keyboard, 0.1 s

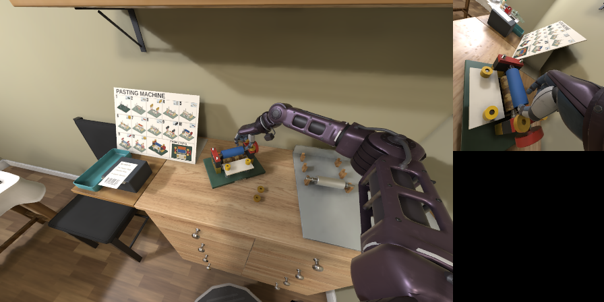R 70 409 471, -6 100 3, -90 -7 43, 14, tips 15 24 103, 13 65 105, 6 36 62, -8 34 55, -18 33 50. Base. Camera 524, 0 68 73, 100 0 0

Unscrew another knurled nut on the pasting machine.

> d6 z8 thumb 0 -3 1
